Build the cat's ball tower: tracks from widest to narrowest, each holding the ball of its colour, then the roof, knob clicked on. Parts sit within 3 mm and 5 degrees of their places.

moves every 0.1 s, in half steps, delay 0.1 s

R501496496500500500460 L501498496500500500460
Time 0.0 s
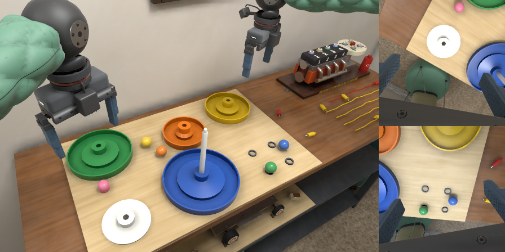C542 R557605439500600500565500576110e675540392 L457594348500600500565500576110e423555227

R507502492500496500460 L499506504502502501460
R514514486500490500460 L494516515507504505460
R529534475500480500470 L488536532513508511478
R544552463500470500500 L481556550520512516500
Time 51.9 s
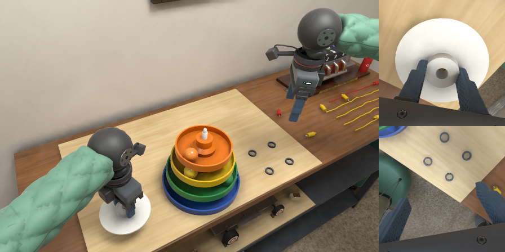C542 R576611399500600500518500598090e700577392 L469647346500600500576500435040e415596231

L530400518e517452541
L540402524e522448549
L549408529e527450558
L554418533e530460561
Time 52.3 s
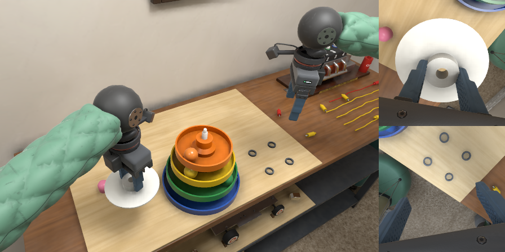C542 R576611399500600500518500598090e700576393 L475629350500600500576500435040e418587236

L560422538e534462567
L565430542e540464573
L571438544e545468577
L576446548e549472579
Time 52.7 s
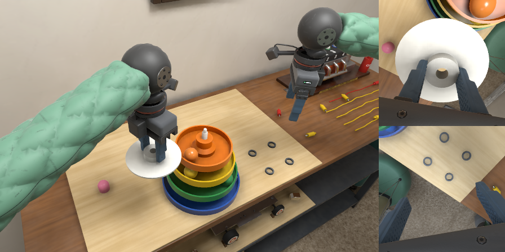C542 R576611399500600500518500598090e700576393 L488614359500600500576500435040e425577249

L581460552e554476583
L582476553e556486584
L586488555e559492585
L579498550e556500577
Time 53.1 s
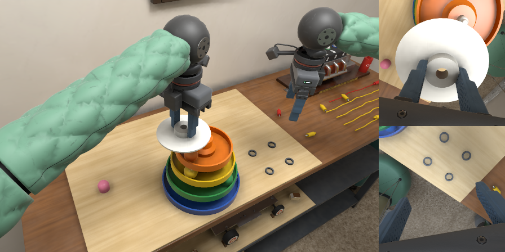C542 R576611399500600500518500598090e700576393 L508607372500600500576500435040e438570269

L561508536e544508560
L535514520e526514538
L512508507
hold
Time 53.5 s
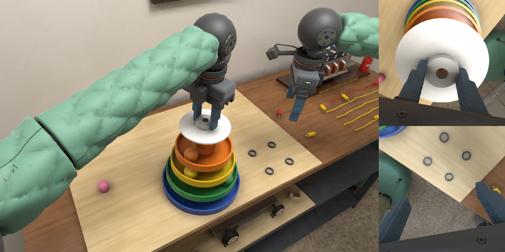C542 R576611399500600500518500598090e700575393 L517609379500600500576500435040e444571276

hold
L501498496
hold
hold
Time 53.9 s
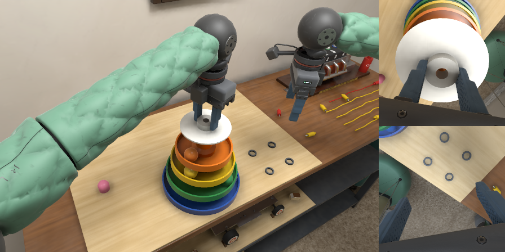C542 R576611399500600500518500598090e700576392 L517609379500600500576500435040e444571276

L500508496
L500520496
L500530496
L501532498
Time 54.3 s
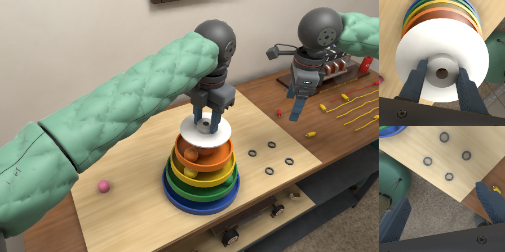C542 R576611399500600500518500598090e700576393 L517613378500600500576500435040e443573276

L501530498
L501522496500500500516
L501510496
hold
